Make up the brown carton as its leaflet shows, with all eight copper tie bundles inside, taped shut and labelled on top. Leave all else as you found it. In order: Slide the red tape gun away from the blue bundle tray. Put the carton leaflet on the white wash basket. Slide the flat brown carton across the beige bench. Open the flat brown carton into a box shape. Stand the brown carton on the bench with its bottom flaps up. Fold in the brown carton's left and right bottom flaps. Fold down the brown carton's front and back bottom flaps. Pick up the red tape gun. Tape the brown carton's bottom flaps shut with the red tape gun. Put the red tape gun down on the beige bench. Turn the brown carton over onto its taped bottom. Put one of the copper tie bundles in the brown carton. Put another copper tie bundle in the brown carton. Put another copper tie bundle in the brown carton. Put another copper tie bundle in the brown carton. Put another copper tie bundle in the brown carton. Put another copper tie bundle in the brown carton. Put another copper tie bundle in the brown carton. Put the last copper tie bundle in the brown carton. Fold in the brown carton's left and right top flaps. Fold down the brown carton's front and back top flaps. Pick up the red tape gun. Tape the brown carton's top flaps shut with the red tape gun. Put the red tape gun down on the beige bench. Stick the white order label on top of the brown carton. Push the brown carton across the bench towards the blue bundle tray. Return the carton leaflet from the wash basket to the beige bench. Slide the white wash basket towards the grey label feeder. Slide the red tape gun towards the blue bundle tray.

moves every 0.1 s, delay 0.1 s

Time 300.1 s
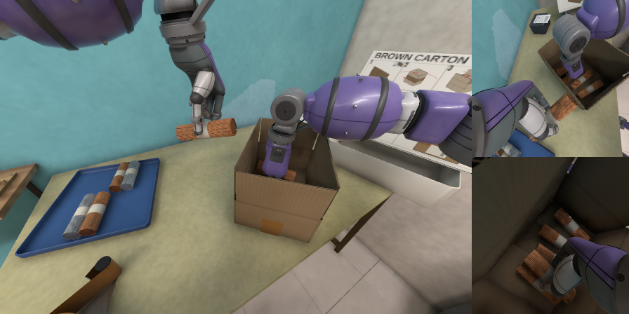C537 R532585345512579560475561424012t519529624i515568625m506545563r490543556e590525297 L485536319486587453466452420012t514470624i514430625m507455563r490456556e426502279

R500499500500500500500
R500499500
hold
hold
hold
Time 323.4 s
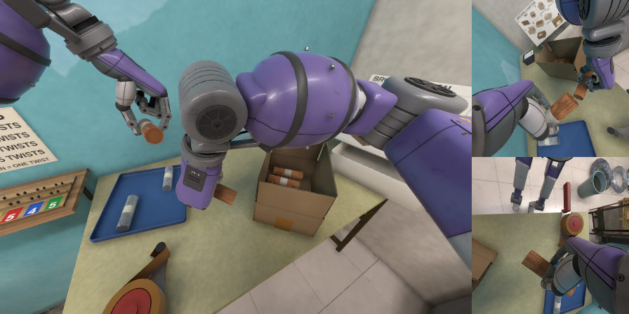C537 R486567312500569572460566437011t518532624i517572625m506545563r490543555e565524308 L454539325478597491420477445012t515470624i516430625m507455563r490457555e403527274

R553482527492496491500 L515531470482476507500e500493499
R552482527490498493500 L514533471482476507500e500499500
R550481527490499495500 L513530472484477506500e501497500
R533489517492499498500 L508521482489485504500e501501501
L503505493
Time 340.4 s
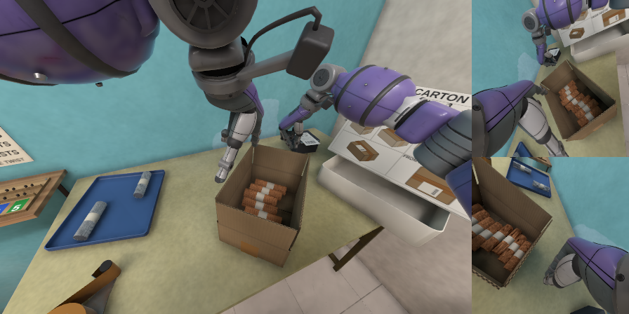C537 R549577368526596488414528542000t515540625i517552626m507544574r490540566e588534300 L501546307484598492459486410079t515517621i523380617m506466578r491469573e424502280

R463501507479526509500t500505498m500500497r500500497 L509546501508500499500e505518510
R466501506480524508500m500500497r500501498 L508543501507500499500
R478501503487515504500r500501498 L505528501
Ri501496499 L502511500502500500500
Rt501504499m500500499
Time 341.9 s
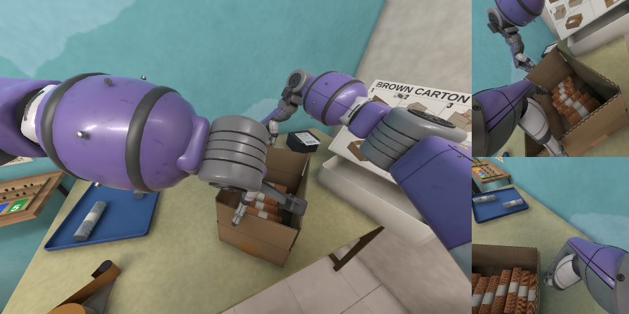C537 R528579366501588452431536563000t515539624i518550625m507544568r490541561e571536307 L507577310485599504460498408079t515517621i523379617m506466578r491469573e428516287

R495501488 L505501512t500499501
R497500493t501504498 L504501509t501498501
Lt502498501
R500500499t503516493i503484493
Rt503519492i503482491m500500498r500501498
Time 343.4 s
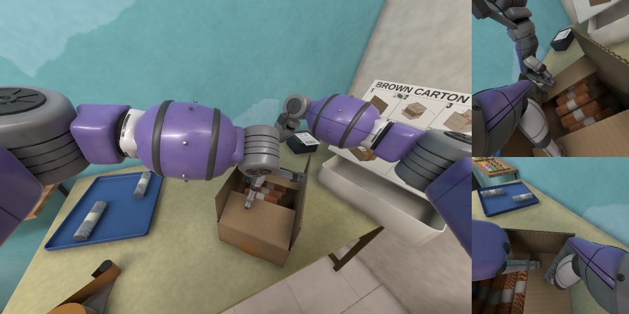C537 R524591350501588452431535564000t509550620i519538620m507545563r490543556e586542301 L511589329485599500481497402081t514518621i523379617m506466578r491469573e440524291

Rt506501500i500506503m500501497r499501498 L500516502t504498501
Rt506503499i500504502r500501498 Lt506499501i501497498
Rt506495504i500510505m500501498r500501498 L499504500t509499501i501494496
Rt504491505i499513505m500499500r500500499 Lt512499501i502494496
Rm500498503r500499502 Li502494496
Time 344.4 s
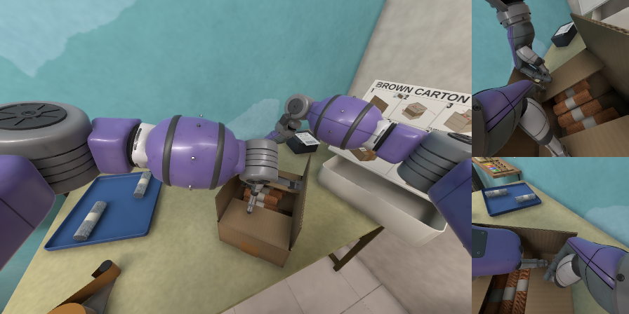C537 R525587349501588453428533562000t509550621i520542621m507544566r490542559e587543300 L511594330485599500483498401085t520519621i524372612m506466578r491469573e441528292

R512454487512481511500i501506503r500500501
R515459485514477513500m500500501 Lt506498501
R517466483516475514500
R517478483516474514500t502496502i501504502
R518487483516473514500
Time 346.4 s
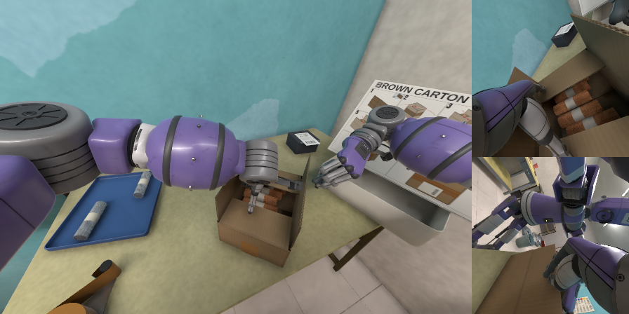C537 R553575321434575506459471413000t509545622i521548624m507544568r490542560e613548274 L511595331485599501483498401084t522518621i524372612m506466578r491469573e441528292

hold
R499500501
R488501506e495500507
R475501511e489503515
R468505513
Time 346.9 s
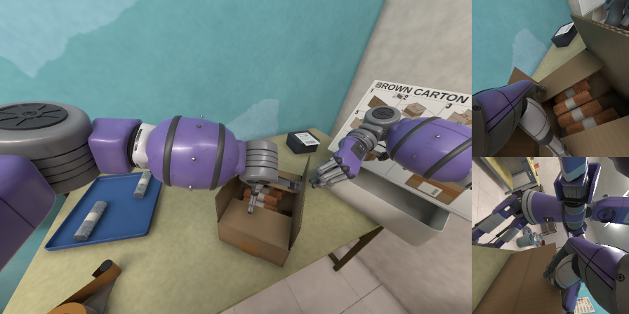C537 R550576323434575506460472413000t510545622i521548624m507544568r490542560e613549275 L511595331485599501483498401084t522518621i524372612m506466578r491469573e441529292

R466510513t502503499i501496499m500500501r500500501
R468518511t503516492i503483491
R470524510t504527484i505472482m500500499r500500499 Lt505498501
R477529508i508474483m500500497r500501497
R485531506t508521487m500500497
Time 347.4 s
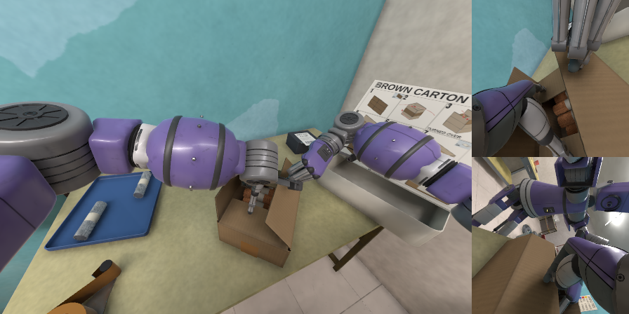C537 R535583328434575506460471413000t508555617i520534617m506544568r490542560e605554283 L511595331485599500483498401084t522518621i524372612m506466578r491469573e441529292

R492529504t508517490i505489492m500500497r500501497 Lt505498500
R497524503t508517491m500500497 Li499502501
R500514501i504489493 Li499502502
Rt508516493m500500498r500500499
hold
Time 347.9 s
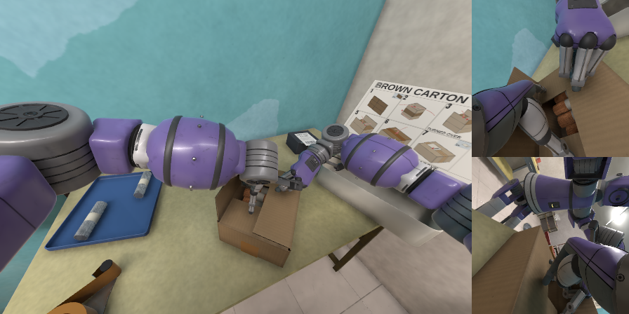C537 R532591330434575506460472413000t510559615i521531615m506547566r490543556e601559285 L511595331485599500483498401083t524518621i523374614m506466578r491469573e441529292

Rt506509496i502495497m500500497r500501498 Lt505499500i500502501
Rt505502499i501502501m500500497r500501498 L501499500i499503502
Rt504495503i500510506m500500497r500501498 L501480500t506499500
Rt503487506i499517509m500500497r500501498 L500458500501502500500t506499500e495473496
Rt504487505i500518509m500498499r500500501 L499446499501508501500t504499500i500501501
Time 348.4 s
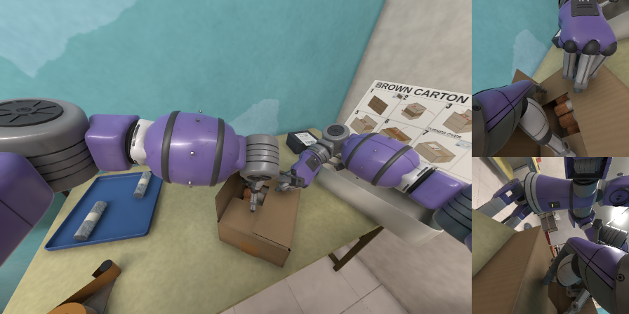C537 R533591330434575507460472413000t509557617i520531616m506549565r490544554e602558285 L511592330485599500483497401082t527518621i522376615m506466578r491469573e441527292

Rt504489504m500496500r500499503 L498450498501514501500
R498508498t504492502m500496503r500498505 L498468498501513501500
Rr500498504 L498488499
Rm500499503r500499503
hold
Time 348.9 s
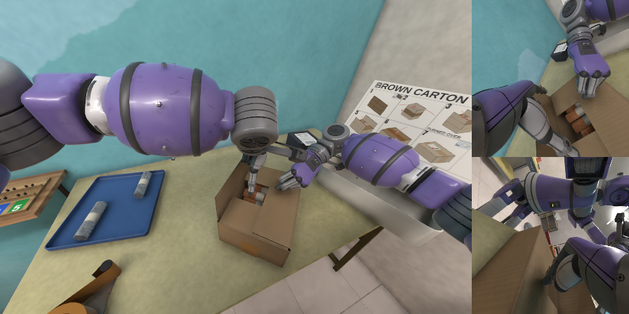C537 R533591330434575507460473413000t508546620i519533618m506544566r490542559e601558285 L510573330484599505468499405080t531517621i522377616m506466578r491469573e436517289

R500500501500500500500i502517507r500500501
Rt503497501m500500501
R499501500
hold
Ri502510504
L500498499500503500500
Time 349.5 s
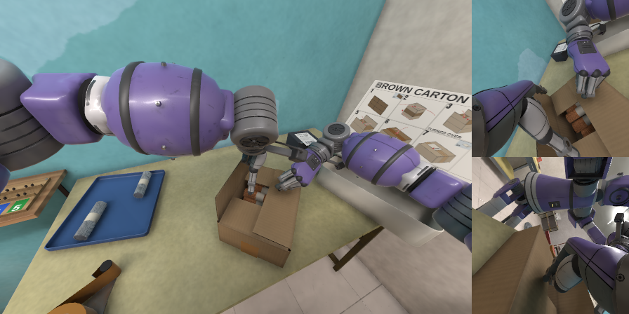C537 R533591330434575507460473413000t509545620i520539621m506544568r490542560e601558285 L510573330484599504468499405080t531517621i522377616m506466578r491469573e436517289

Rt502497501 L498488498501515501500
Ri502510504 L496480496502527502500
L494481495503533502500
L495488495502534502500e474501491
L495495496502534502500e477505492
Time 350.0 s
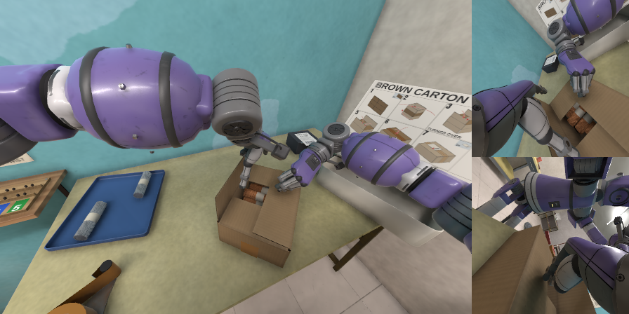C537 R533591330434575507460473413000t509545620i521541622m506544568r490542560e601558285 L509568329484598511445500417080t531517621i522377616m506466578r491469573e428516287

L495498496502534502500e477508492
L494500496502534502500
L494501496502534502500
L494501496502534502500
L494501496503534502500
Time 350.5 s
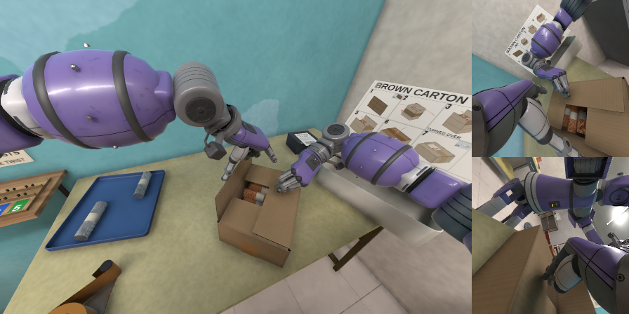C537 R533591330434575507460473413000t509544620i521543623m506544568r490542560e601558285 L507566327490597522407500463080t531517621i522377616m506466578r491469573e418520283

L494501496503534502500
L494501496503535502500
L494500497502534502500
L494500497502535503500e510509506
L494500497503534503500e511506506
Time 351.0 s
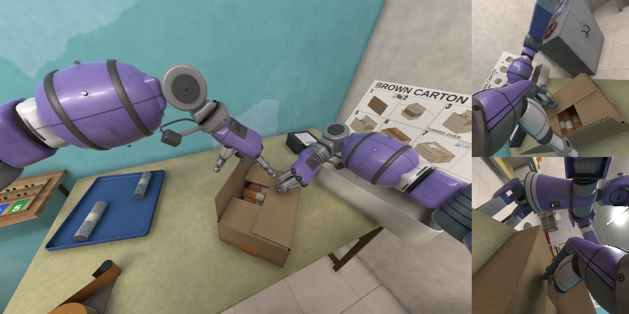C537 R533591330434575507460473413000t509544620i521543623m506544568r490542560e601558285 L504566325505596529404497527080t531517621i522377616m506466578r491469573e417529284

L495500497503535502500e514505507
L494501497502534502500e517504508
L495501497503533502500e520502509
L495505498503531502500e518502507
L495512498502528502500
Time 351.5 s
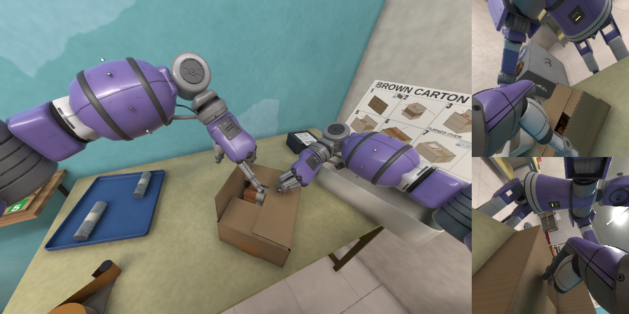C537 R533591330434575507460473413000t509544620i521543623m506544568r490542560e601558285 L502565323519595526436491577080t531517621i522377616m506466578r491469573e424532288

L496529499501518502500
L499539499501509501500
L499531500
L500511500
Rt502499501
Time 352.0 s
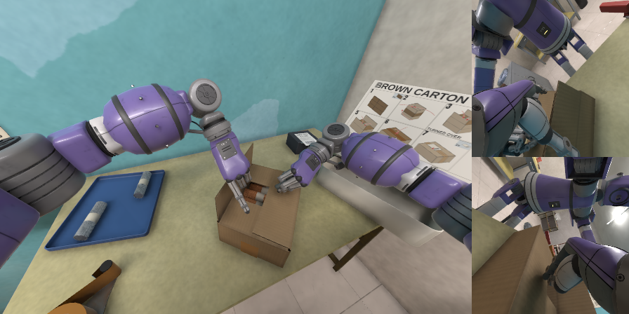C537 R533591330434575507460473413000t509544620i521544623m506544568r490542560e601558285 L501578322524595522461489591080t531517621i522377616m506466578r491469573e429539289

hold
L503500499
L516501493
L529504488e515499505
L534509485e517501505
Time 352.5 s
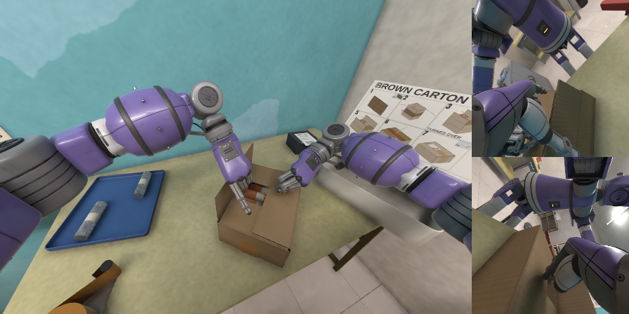C537 R533591330434575507460473413000t509545621i521544623m506544568r490542560e601558285 L503579321524595522460488591080t531517621i522377616m506466578r491469573e430539289

L532514486t501499500
L529523487
L525530489
L518534492
L511533495t498492504
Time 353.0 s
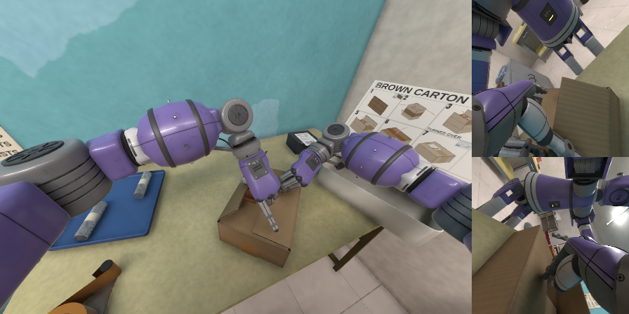C537 R533591330434575507460473413000t509545621i521544623m506544568r490542560e601558285 L518586315523594524460487591088t535524616i522377616m506466578r491469573e438542291

L504523499
L501513501
hold
hold
hold
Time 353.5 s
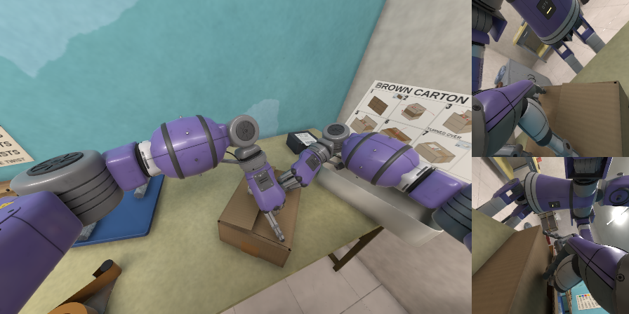C537 R533591330434575507460473413000t509545620i521545624m506544568r490542560e602559285 L521592313524595522461489591085t531521618i521376615m506466578r491469573e440546291

hold
R501499500 L502506501
R501482500 L502489501e499489501
R501462500 L501469501e499477503
R501448500t502505499i501495498r500500501 L501453500
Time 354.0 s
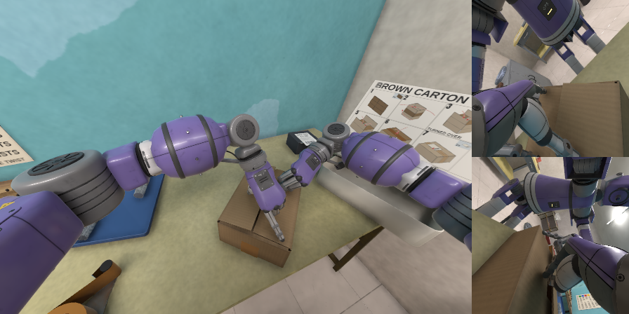C537 R533590330434575507460473413000t509544621i522547625m506544568r490542560e602558285 L521592313524595521461490592085t532521618i522376615m506466578r491469573e440545291

R500451500t503518492i503481490 L500451499t501496501
R500468500t505529484i505471481m500500498r500500499 L500468500t502498500
Rt505522488i507478486m500500497r500501497 L499488501
Rt505508496i505496497
R500500500t503497502i503509506m500500497r500501497 L500500500
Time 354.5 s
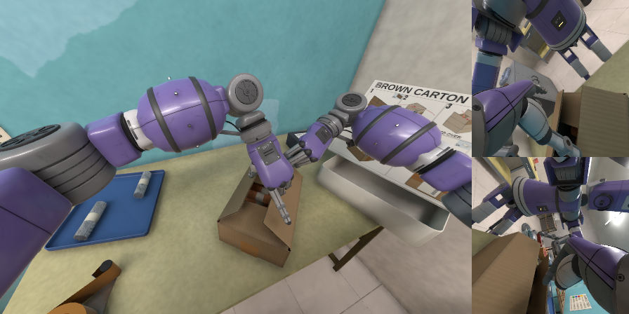C537 R533570330434575507459473413000t508556616i520531616m506545567r490542560e602552286 L521573313524595522461488591080t535517619i522377616m506466578r491469573e440535292

R500499500t502490505i502516509m500500497 L500500500
R499499500t502488506i503517508r500501498 L500500501
Rt501490504m500499500r500500501
R499500500t501503499i501496498m500499502r500499503
Rt503518490i504483489
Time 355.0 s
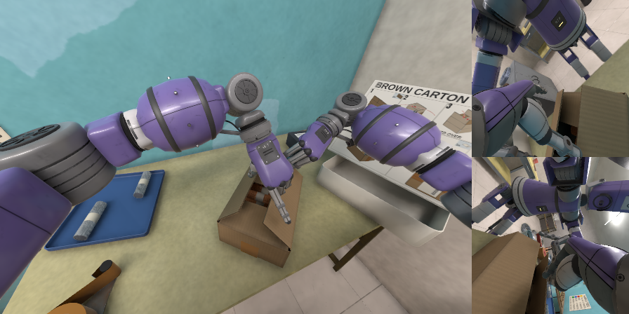C537 R532570330434575507460473413000t510546621i522546624m506545564r490543556e602552287 L521573314524595522461488591080t535517619i522377616m506466578r491469573e440535292

R500500500t506528483i506475482r500500501
Rt504519489i507483488m500501497r500501498 Lt496499502i497507504m500496498r500497497
Rt504506498i504499499 Lt482496504i493517508m501492496r499493495
Rt502496504i503511507m500501498r500501498
Rt502488506i503517509m500501497r500501498 Li496510504m500495499
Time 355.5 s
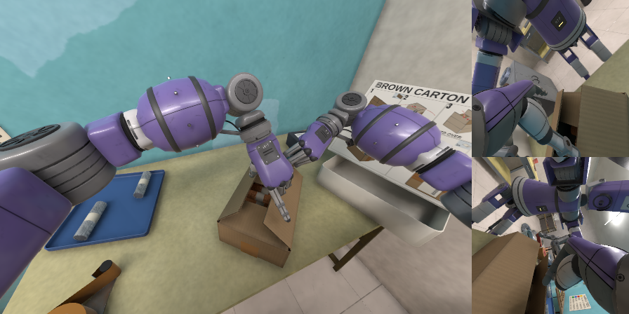C537 R532570330434575507460473413000t508556615i521531615m506546564r490543557e602552287 L521573314524595522461488591077t529516621i519384620m506462575r491465570e440535292

Rt501486506i503518508m501499498 Lt494498500r500497498
Rt501489504m501498501r500499501 Lt497499500
Rm500498504r500498503
Rt502499501i499500501m500499505r500498504 Lt501500500
Rt502501500i498498500 Lt501500500
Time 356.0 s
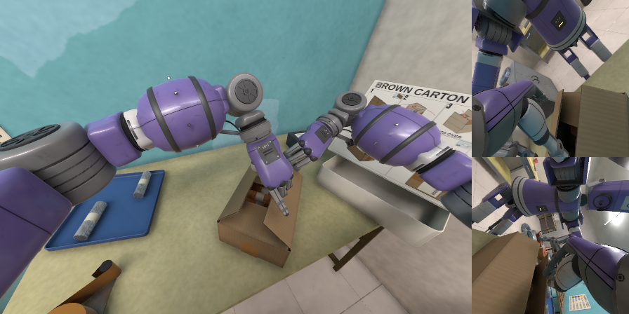C537 R532570330434575507460473413000t510542622i523551625m507545563r490543557e602552287 L521573314524595522461488591072t515512623i515394624m506457574r490460566e440535292

Rt502502500i498496499
Rt502499501i498500500m500499503r500500501
Rt501488504i499514504m499496515r500497508 Lt499500500
Rt501466504i499539503m498514542r500500534
Rt501455501i502550499m497546553r498528557
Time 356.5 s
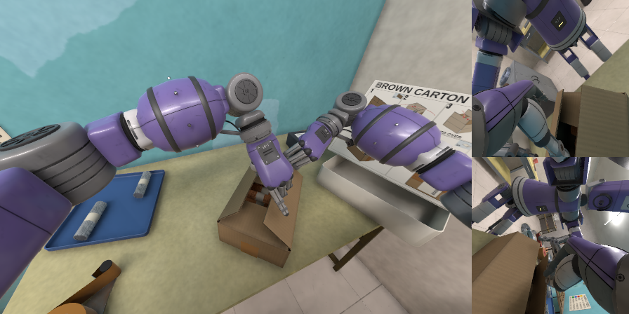C537 R532570330434575507460473413000t512539624i520554627m506542572r490541562e602552287 L521573314524595522461488591071t516512623i515394624m506457574r490460566e440535292

Rt502464498i502537496m499557539r497564550
Rt502476496r497557526
Rt501488497i500510497m500518501r500533504
Rm500512499r501513498
Rr501509498
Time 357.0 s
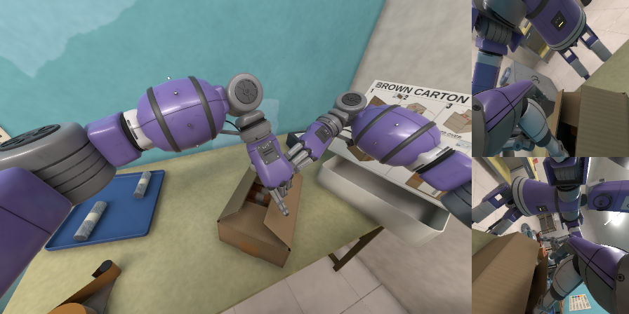C537 R532570330434575507460473413092t514491624i522600626m504597626r487596623e602552287 L521573314524595522461488591071t515512623i515394624m506457574r490460566e440535292

R500499500t501500500r500506499 L500499500
R500492500501500500500e493508500 L500493500501500501500e506512499
R500482500m500503500e485512501 L500483500e513518495
R500474500501500500500e478509501 L500475500501500500500e518513492
R500473499501500500500e476502501 L500473500e518502490
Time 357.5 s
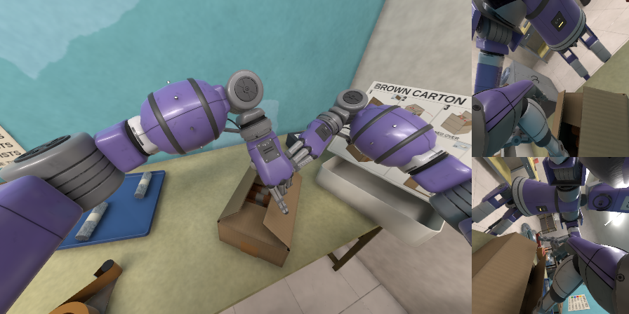C537 R532569331434575508460473412096t515488623i522606624m504605625r487607622e599556287 L521573314523594523461487591071t515512623i515394624m506457574r490460566e443540292

R499474499e475497500 L500474500e519496488
R500481500e475493499 L501481500e518493486
R500492501498500499500e477494497 L500492501499500500500e516496486
R499503501m500501499e483501498 L500501501498499500500e512504491
hold
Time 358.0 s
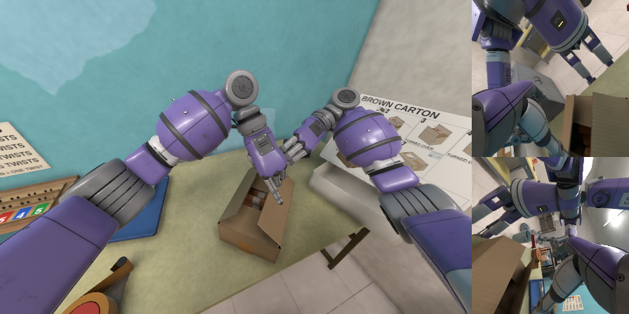C537 R531570338434574508460474412096t515488623i522606624m504606626r487607622e586568295 L519574322524594524461487591071t515512623i515394624m506457574r490460566e450553293

L500502500
hold
hold
R500499499500500500500 B497501502
B488503509
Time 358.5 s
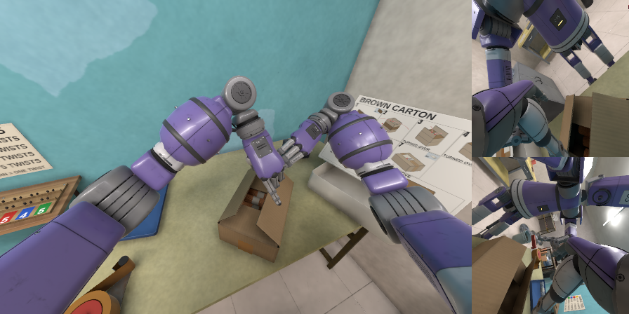C537 R531572339434575507460473413096t515488623i522606624m504606625r487607622e584570295 L519576322524595522460488591071t515512623i515394624m506457574r490460566e451556293

B473506520
Rm500502500 B458510531
R499497495 B447512539
B444513540
Lr499501499 B445512540
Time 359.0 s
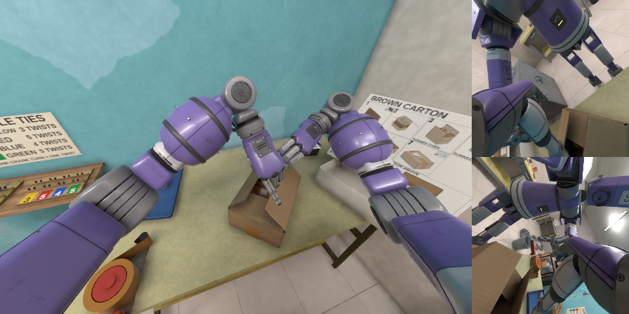C537 R531572339434575507460472413096t515488623i522606624m504606625r487607622e584570295 L519576322524595523460488591071t515512623i515394624m506457574r490460566e451556293

B455511533
B468507524
B484504512
R500502503
Lr500500501
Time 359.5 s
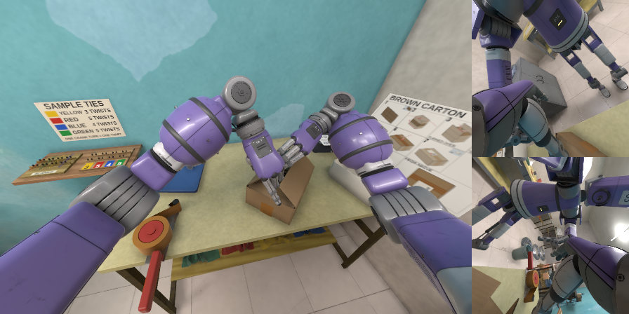C537 R531572339434575507460473413096t515488623i522606624m504606625r487607622e584570296 L519576322524594523460488591071t515512623i515394624m506457574r489460565e451556294

Rm501501500
hold
Lr501500500
hold
hold
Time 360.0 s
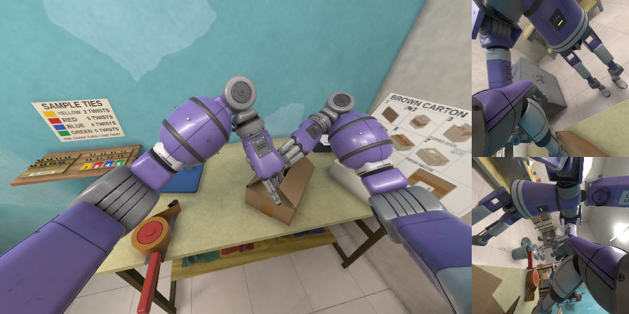C537 R531572339434575507460472413096t515488623i522606624m504606626r487607622e584570295 L519576322524594523460488591071t515512623i515394624m506457574r490460566e451556293

hold
hold
R492510482496502498500t500506501i499498500m500499499r500498500e516505487 L479493493501504501500t500494501i500502500e478491501
R485520464492505496500t500512501i499493501m500493499r500493500e530508474 L457486487501508502500t500488502i500507502e455481500
R480526454490506495500t500515501i500488501m500488500r500488500e531513468 L445482483501510503500t500484501i500511501e445473497
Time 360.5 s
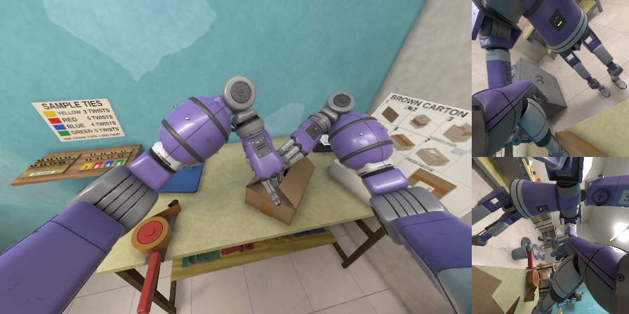C537 R530573336435575506459471414096t515490623i521605624m504605625r487606622e585571293 L516575321523595523462487592069t515510623i515395624m506457575r490460567e448555293

R480525453490506496500t500511500i500486500m500487500r500488500e523515469 L444481482500510503500t500487500i500515501e446469493
R480526454489505496500i500494500m500494500r500489500e517516471 L445483483499509503500t500496500i500512500e447467488
R481526453489505496500i500495500m500495500r500495500 L444482484499508503500t500497500i500505500e448464483
R481526454489505495500m500496500r500497500 L445483484499506503500i500502500e452466479
R481525454489506495500 L444483485499505502500i500501500e455470475
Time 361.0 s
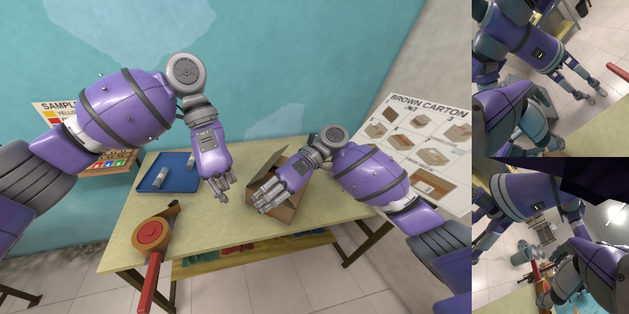C537 R521585315441581499449462423072t515505624i521591625m504592625r487590622e597577278 L491567314523595521476485596045t515495625i515412625m506457574r490460566e420539288

R481525455490506496500 L444485486499504501500e459477473
R480525455490506496500 L443484488e462479470
R479525457490505496500 L443486490e465483468
R478523460490505496500 L443487493501499501500e468484467
R474521466491504496500 L446492498502497500500e472488468
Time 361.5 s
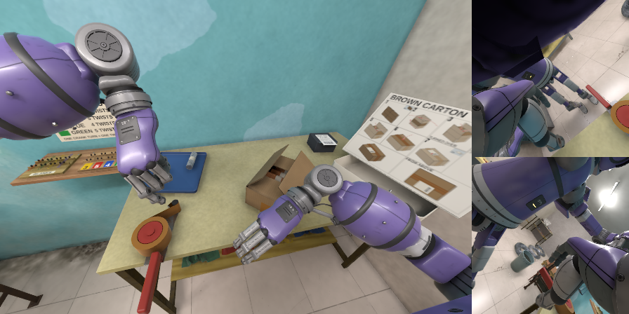C537 R510600290448585489437453438068t515505624i521588625m504589625r487589622e602583265 L460558306522596519483484597043t516493625i515413625m506457574r490460566e399528274

R470518473492504496500 L450494504503495499500e477494471
R463513483493504497500 L461500512504494498500e486500482
R459509493494503498500 L476508520504495498500
R453506502495503498500 L494516530504495499500
R449503508497502498500 L509520537504495499500
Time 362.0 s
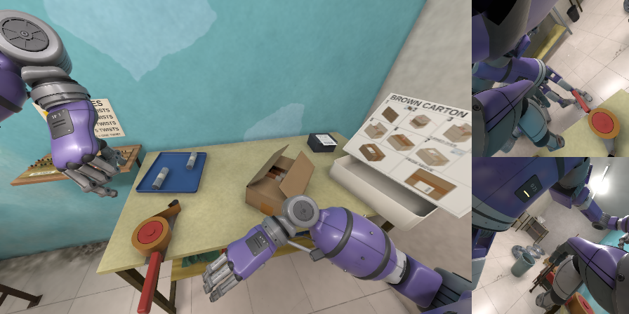C537 R494608277452586481430450450068t515505624i521588625m504589625r487589622e593592264 L438557310523594526475480595043t516493625i515413625m506457574r490460566e390525263

R447501511497502499500 L520525541504496499500
R446501513497502499500 L525527543504497499500
R445501513497502499500 L529528544504497499500e530507530
R445500513498502499500 L529528545504497499500e533507530
R447500513498502499500 L529527544504497499500e536508528
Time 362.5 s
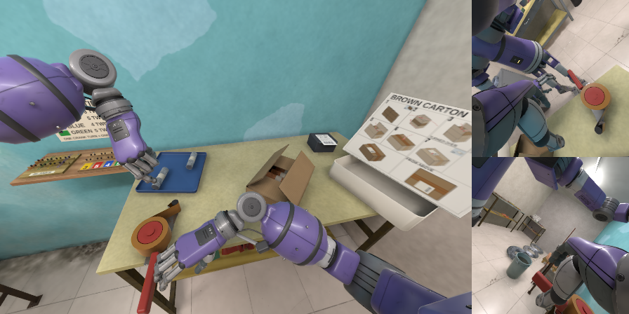C537 R469609282454586477427449455068t515505624i521588625m504588625r487589622e568599275 L445567328523592532469475592043t516493625i515413625m506457574r490460566e400530275

R450501512497502499500 L527528541503497499500e537511527
R468499509 L518516526
R487500503 L508508510502499500500
L502499501
hold
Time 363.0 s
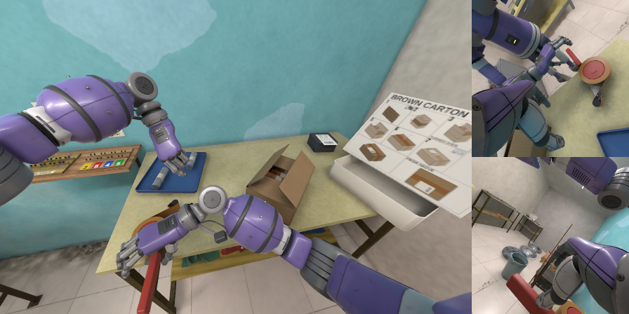C537 R447609286455586474425448459068t515505624i521588625m504588625r487589622e549598281 L457579346523590536465473590043t516493625i515413625m506457574r490460566e414533285

hold
hold
R501501502 L500500501
L500500501
hold
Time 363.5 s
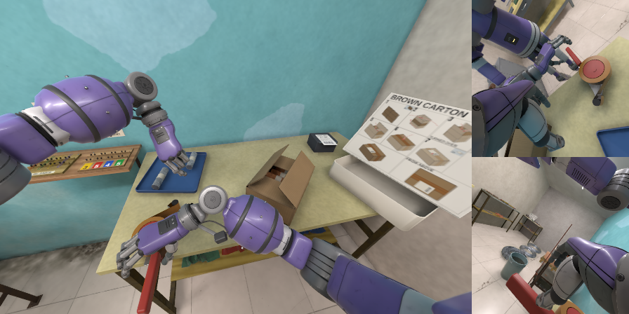C537 R447609287455586475425448459068t515505624i521588625m504588625r487589622e549598281 L457579347523590538464471589043t516493625i515413625m506457574r490460566e414533285

hold
hold
Re505495506
Re512485518
Re517475527
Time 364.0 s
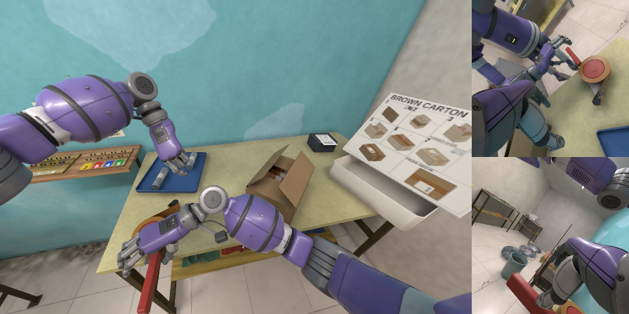C537 R447610287455586475425448459068t515505624i521588625m504588625r487589622e550598282 L457579347523590538464471589043t516493625i515413625m506457574r490460566e414534285

Re516471530
Re513469529
R500500500e510469527 L500500500
Re507467524
Re504467522
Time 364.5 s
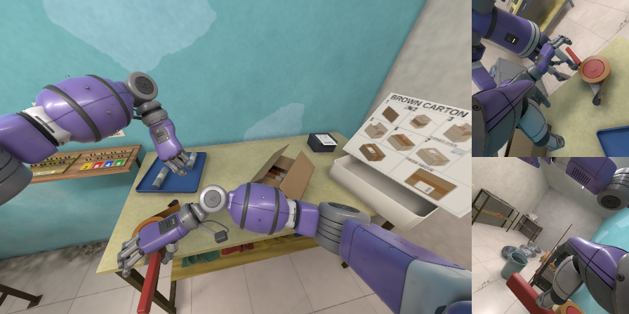C537 R447610287455586475425448459068t515505624i521588625m504588625r487589622e557583296 L457579347523590538465471589043t516493625i515413625m506457574r490460566e414533285

Re502468520
Re499470517
Re498477512
hold
R500501500500500500500
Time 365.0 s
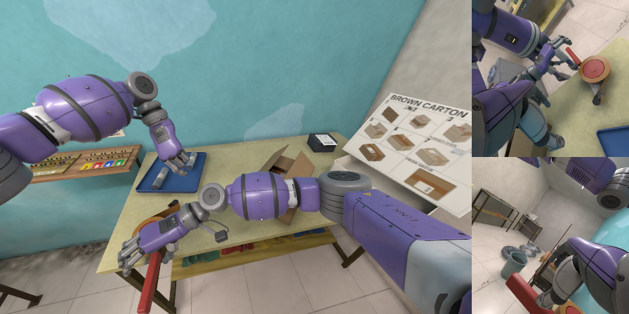C537 R447610287455586475425448459068t515505624i521588625m504588625r487589622e558568305 L457579347523590538464471589043t516493625i515413625m506457574r490460566e414533285

R500500500
hold
R500501499
R497512498
R494525496500501500500
R491533494
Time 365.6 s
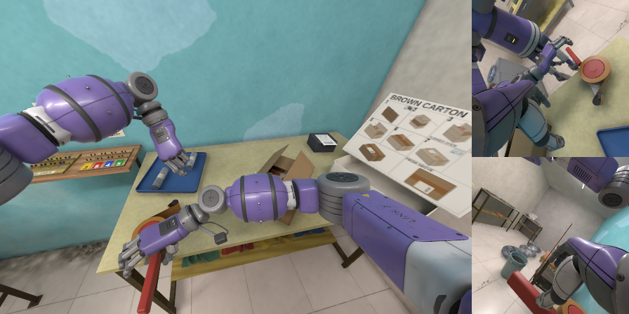C537 R446613287455586475425448459068t515505624i521588625m504588625r487589622e557569305 L457579347523590538465471589043t516493625i515413625m506457574r490460566e414533285

R491533495500502500500e489519491
R491532495
R492530495
R492527495501501500500
R492525495
